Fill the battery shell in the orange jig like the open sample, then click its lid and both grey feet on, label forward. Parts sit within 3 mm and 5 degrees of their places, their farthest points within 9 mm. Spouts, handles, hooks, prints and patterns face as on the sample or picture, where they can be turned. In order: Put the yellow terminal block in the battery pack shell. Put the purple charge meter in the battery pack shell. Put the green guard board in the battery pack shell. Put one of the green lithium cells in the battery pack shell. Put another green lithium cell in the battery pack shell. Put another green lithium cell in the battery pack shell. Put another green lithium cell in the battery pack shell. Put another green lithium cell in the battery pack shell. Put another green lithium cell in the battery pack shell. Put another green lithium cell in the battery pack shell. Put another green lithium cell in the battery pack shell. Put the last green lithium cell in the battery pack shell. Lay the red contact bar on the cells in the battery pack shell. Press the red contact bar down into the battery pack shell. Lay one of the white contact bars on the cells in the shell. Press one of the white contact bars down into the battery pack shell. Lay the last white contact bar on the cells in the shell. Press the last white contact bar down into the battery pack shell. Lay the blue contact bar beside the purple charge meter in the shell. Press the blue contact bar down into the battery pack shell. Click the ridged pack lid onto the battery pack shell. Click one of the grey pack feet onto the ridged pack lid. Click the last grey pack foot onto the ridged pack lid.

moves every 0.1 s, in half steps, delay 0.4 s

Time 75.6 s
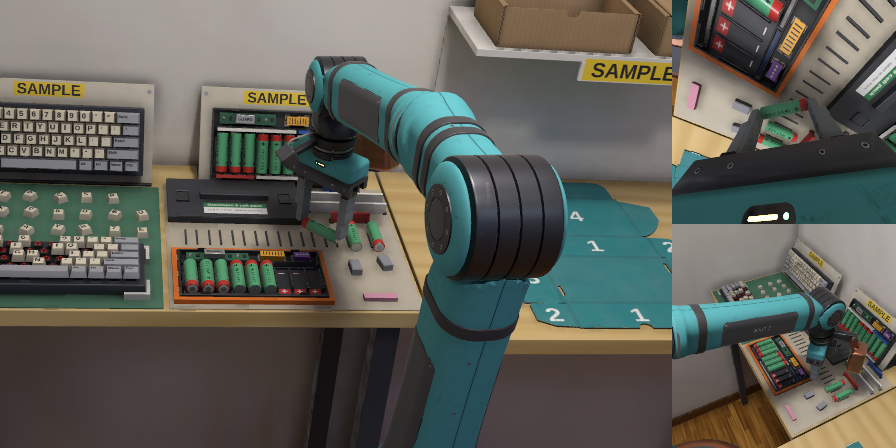C531 R519720612500600500415500552064

R479498456500384500500
R479498454500384500500
R479496456500384500500
R479496456500384500500
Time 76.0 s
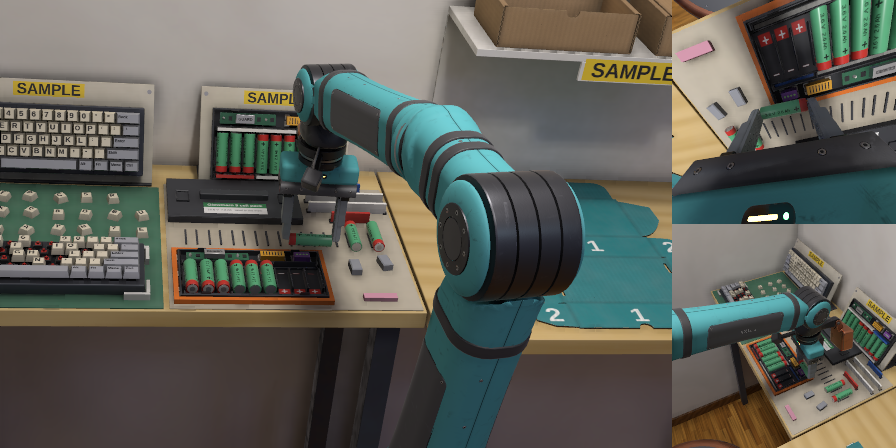C531 R515720605500600500402500482064

R480500458500386500500
R480502458498390501500
R484502463498404501500
R486504471498426501500
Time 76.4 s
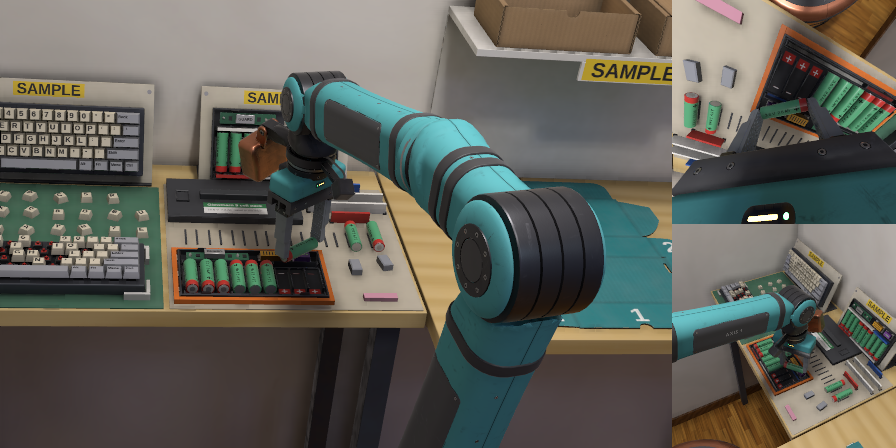C531 R511720597500600501439501421064

R492506482500452500500
R497510491
R499512496
R501510497
